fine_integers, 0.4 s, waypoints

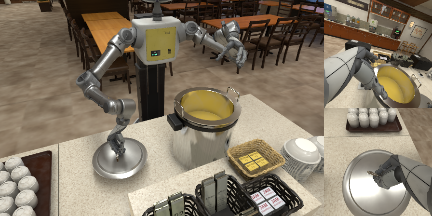R 670 -442 108, 49 18 -85, -41 -82 -40, 0, tips 19 54 130, 26 60 136, 5 47 131, -11 49 130. L 627 145 478, 28 -74 -61, -95 -28 -11, 104, tips 9 10 133, 25 -112 135, 7 -113 135, -11 -113 131. Camera 1356 -525 857, -74 32 -58, 39 92 1
67021,-44246,10790,-26538,7453,-6270,0,1938,5361,13040,2587,5981,13572,524,4744,13146,-1143,4889,12960,62667,14530,47755,19424,-15373,10450,10370,877,986,13311,2493,-11248,13484,652,-11251,13532,-1136,-11318,13131

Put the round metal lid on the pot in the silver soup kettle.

67241,-42893,16900,-26563,7279,-6119,24,2138,7742,11706,1985,3380,12272,532,4477,13002,-1147,4657,12950,62655,14568,47748,19417,-15372,10470,10370,877,986,13311,2493,-11248,13484,652,-11251,13532,-1135,-11318,13131
